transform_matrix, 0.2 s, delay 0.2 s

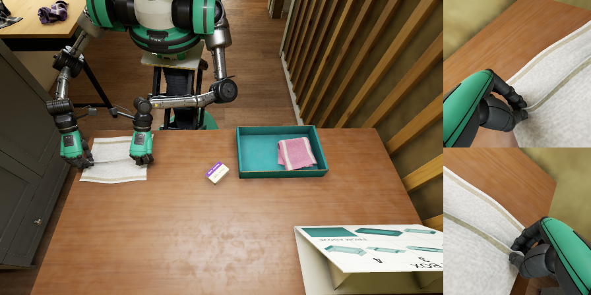R 591 -178 18, 0 9 -100, 96 26 2, 0, tips 17 45 122, 20 60 125, 3 58 124, -12 53 121, -28 56 110. L 556 15 18, 3 -10 -99, -100 -9 -2, 0, tips 17 -36 125, 22 -51 126, 8 -50 125, -13 -48 121, -28 -49 110. Base. Camera 941 390 774, -54 -8 -84, -15 99 0
right matrix: -0.264 0.964 0.000 0.591 0.961 0.263 0.085 -0.178 0.082 0.022 -0.996 0.018; gripper: 0.000; thumb: 0.017 0.045 0.122; index: 0.020 0.060 0.125; middle: 0.003 0.058 0.124; ring: -0.012 0.053 0.121; little: -0.028 0.056 0.110
left matrix: 0.084 -0.996 0.027 0.556 -0.991 -0.086 -0.098 0.015 0.100 -0.019 -0.995 0.018; gripper: 0.000; thumb: 0.017 -0.036 0.125; index: 0.022 -0.051 0.126; middle: 0.008 -0.050 0.125; ring: -0.013 -0.048 0.121; little: -0.028 -0.049 0.110
base: 0.000 0.000 0.000

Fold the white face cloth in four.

right matrix: -0.261 0.965 -0.028 0.592 0.961 0.263 0.085 -0.178 0.089 -0.004 -0.996 0.044; thumb: 0.021 0.077 0.101; index: 0.020 0.036 0.115; middle: 0.004 0.047 0.120; little: -0.028 0.055 0.110
left matrix: 0.094 -0.995 0.014 0.557 -0.991 -0.095 -0.095 0.015 0.096 -0.005 -0.995 0.046; thumb: 0.022 -0.081 0.098; index: 0.017 -0.024 0.111; middle: 0.005 -0.039 0.118; ring: -0.013 -0.048 0.122
